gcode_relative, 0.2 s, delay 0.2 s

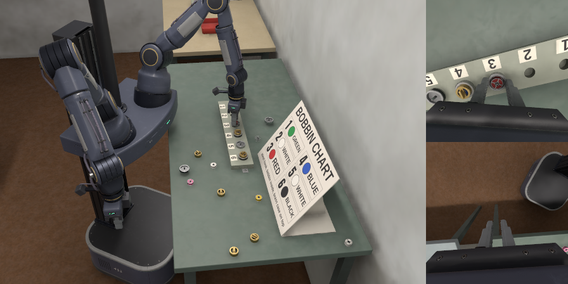R 308 -481 163, 0 0 -100, -50 86 0, 15. L 387 276 49, 0 1 -100, -18 98 1, 35. Base. Camera 889 -1094 1155, -31 70 -65, 91 41 0

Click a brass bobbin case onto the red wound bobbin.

T1 G91 G1 X-0.3 Y0.2 Z0.2
T2 G91 G1 X5.7 Y-23.6 Z12.3 A0.0 B0.1 C-5.9 S35.3
